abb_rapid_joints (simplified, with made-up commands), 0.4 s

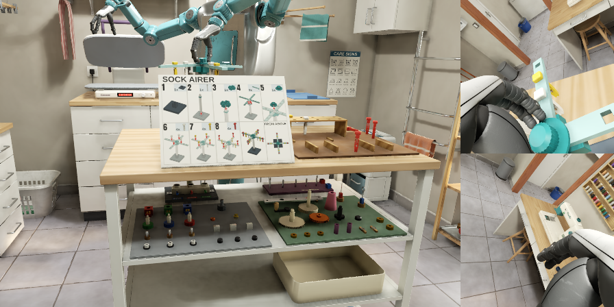R joints 21 68 26 97 70 -100 -3, 389 -551 1312, 0 0 -100, 100 0 0, 96, tips 15 -12 123, 21 106 124, 4 106 125. L joints 120 42 -125 128 57 -60 90, 431 154 1192, 0 1 -100, -99 12 0, 48, tips 15 -15 125, 24 -78 125, 6 -79 126. Torso joints 498. Base. Camera 1560 1115 1208, -78 -56 -27, -59 81 2
T_ROB_R: MoveAbsJ [21.3,67.8,26.2,96.8,69.7,-99.7,-3.2], v10, fine, tool0;
T_ROB_R: g_MoveTo 96.0;
T_ROB_R: Set_thumb [15.0,-12.0,123.1];
T_ROB_R: Set_index [21.2,105.6,124.2];
T_ROB_R: Set_middle [4.0,106.3,125.3];
T_ROB_L: MoveAbsJ [119.7,41.8,-125.0,127.9,56.8,-59.8,90.2], v10, fine, tool0;
T_ROB_L: g_MoveTo 48.4;
T_ROB_L: Set_thumb [14.8,-15.1,124.6];
T_ROB_L: Set_index [23.9,-78.1,125.3];
T_ROB_L: Set_middle [6.1,-78.8,125.7];
Set_torso [498.4];
Set_base [0.0,0.0,0.0];

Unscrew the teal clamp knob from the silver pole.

T_ROB_R: MoveAbsJ [21.2,67.8,26.1,96.9,69.6,-99.6,-3.1], v10, fine, tool0;
T_ROB_L: MoveAbsJ [121.1,49.4,-129.4,119.4,82.1,-32.6,27.7], v100, fine, tool0;
T_ROB_L: g_MoveTo 48.9;
T_ROB_L: Set_thumb [14.8,-14.0,124.6];
T_ROB_L: Set_index [23.9,-78.2,125.3];
T_ROB_L: Set_middle [6.1,-78.9,125.7];
